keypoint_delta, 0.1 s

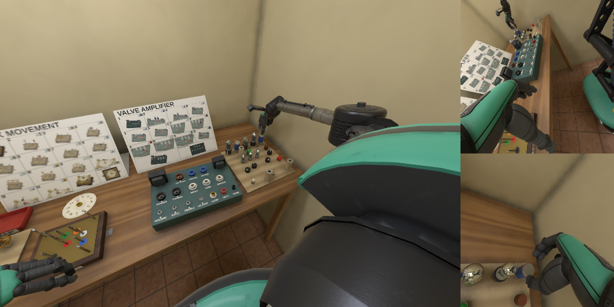R 183 482 718, -1 100 0, 6 0 100, 38, tips 15 20 124, 24 74 125, 7 74 125, -10 40 66, -22 39 60. L -380 425 17, 0 100 0, -62 0 -79, 96, tips 15 12 123, 21 -106 124, 4 -106 125, -13 -107 122, -28 -104 102. Base. Head -37 42. Camera 589, 1 68 73, 100 -1 0

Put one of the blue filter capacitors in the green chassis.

R501504500499500495499500504t500500500i500500500m500500500r500500501l500500500
